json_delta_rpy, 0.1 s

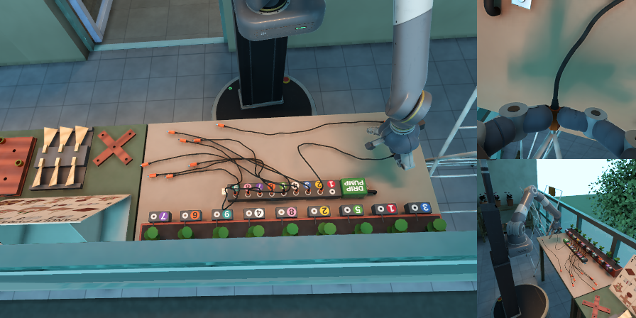R 598 322 83, 7 25 -97, -99 -12 -10, 4, tips 0 -16 158, 30 111 168, 0 11 160, -30 106 170. Base. Camera 961 -172 1009, -42 0 -91, 13 99 -7

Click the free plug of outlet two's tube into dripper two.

{"arm": {"position": {"x": 1.2, "y": -8.0, "z": 9.2}, "rotation": {"roll": -1.5, "pitch": -1.8, "yaw": 3.7}, "grip": 0.00, "index": {"index_x": 0.0, "index_y": -3.4, "index_z": 1.4}, "middle": {"middle_x": 0.0, "middle_y": -0.1, "middle_z": -1.0}, "ring": {"ring_x": 0.0, "ring_y": 1.3, "ring_z": -0.1}}}
